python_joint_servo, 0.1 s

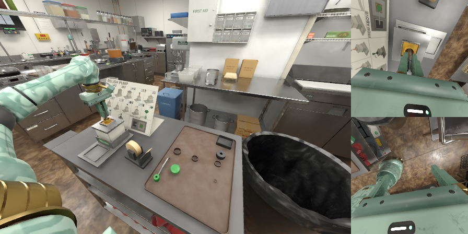R joints 19 137 -10 110 162 -93 35, 354 -446 297, 0 0 -100, 0 -100 0, 110. L joints 125 89 -102 85 136 -129 -41, 392 600 189, 1 0 -100, -99 -11 -1, 11. Torso joints 292. Base. Head 31 34. Camera 160 46 497, 71 43 -56, 52 -85 0
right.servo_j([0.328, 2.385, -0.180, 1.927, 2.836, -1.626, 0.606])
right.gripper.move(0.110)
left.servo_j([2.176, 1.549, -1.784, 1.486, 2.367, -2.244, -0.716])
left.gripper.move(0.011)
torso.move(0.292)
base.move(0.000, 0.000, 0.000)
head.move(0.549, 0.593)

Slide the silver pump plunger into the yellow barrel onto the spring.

right.servo_j([0.326, 2.386, -0.178, 1.926, 2.837, -1.626, 0.607])
left.servo_j([2.142, 1.559, -1.799, 1.499, 2.317, -2.165, -0.763])
left.gripper.move(0.008)
head.move(0.547, 0.593)
